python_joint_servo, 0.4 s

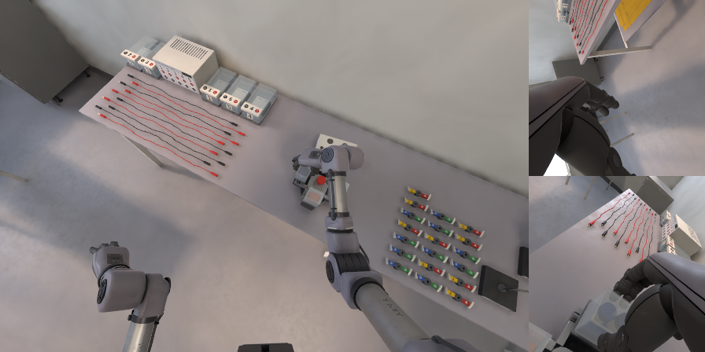R joints 18 -1 87 30 -84 -57, 530 -171 154, 1 0 -100, 51 86 0, 42, tips 15 18 124, 23 75 125, 5 75 125, -12 43 56, -28 40 51. L joints -40 15 137 -35 -85 0, 189 449 262, -34 69 -63, -94 -21 27, 96, tips 15 12 123, 26 -105 124, 5 -106 125, -16 -106 122, -40 -102 103. Torso joints 649. Base. Camera 216 -2 916, 36 -1 -93, -3 -100 0
right.servo_j([0.309, -0.023, 1.513, 0.521, -1.464, -0.997])
right.gripper.move(0.042)
right.move_thumb(0.015, 0.018, 0.124)
right.move_index(0.023, 0.075, 0.125)
right.move_middle(0.005, 0.075, 0.125)
right.move_ring(-0.012, 0.043, 0.056)
right.move_little(-0.028, 0.040, 0.051)
left.servo_j([-0.700, 0.262, 2.392, -0.614, -1.484, 0.003])
left.gripper.move(0.096)
left.move_thumb(0.015, 0.012, 0.123)
left.move_index(0.026, -0.105, 0.124)
left.move_middle(0.005, -0.106, 0.125)
left.move_ring(-0.016, -0.106, 0.122)
left.move_little(-0.040, -0.102, 0.103)
torso.move(0.649)
base.move(0.000, 0.000, 0.000)

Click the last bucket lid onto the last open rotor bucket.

right.servo_j([0.313, -0.020, 1.483, 0.526, -1.441, -1.011])
right.gripper.move(0.028)
right.move_thumb(0.016, 0.029, 0.122)
right.move_index(0.023, 0.070, 0.124)
right.move_middle(0.005, 0.069, 0.123)
right.move_ring(-0.012, 0.043, 0.055)
right.move_little(-0.028, 0.041, 0.050)
left.servo_j([-0.699, 0.261, 2.391, -0.614, -1.483, 0.003])
